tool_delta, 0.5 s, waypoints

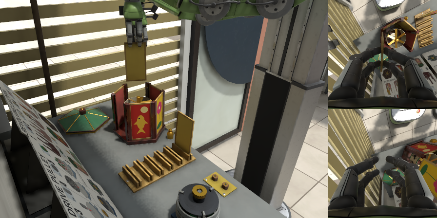R -108 323 1142, 1 100 0, 35 0 -93, 15, tips 18 -16 147, 18 16 147, -18 16 147, -18 -15 147. L -108 265 966, 0 100 0, 19 0 -98, 0, tips 18 7 145, 18 -8 145, -18 -9 145, -18 6 146. Base. Camera 610, 1 50 87, 100 -1 0

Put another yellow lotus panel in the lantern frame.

R500500500500500500499i500499500m500501499r500500500 L499500598499499499501t500480489i500529482m500529483r500471482 B500500500
